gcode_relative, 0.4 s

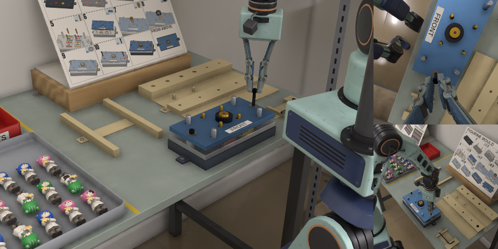R 360 46 924, 0 0 -100, 61 80 0, 10. Base. Camera -579 741 1436, 77 -42 -48, -47 -88 2

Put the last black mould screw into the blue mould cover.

G91 G1 X0.1 Y-0.2 Z-26.7 A0.0 B0.0 C0.0 S0.0
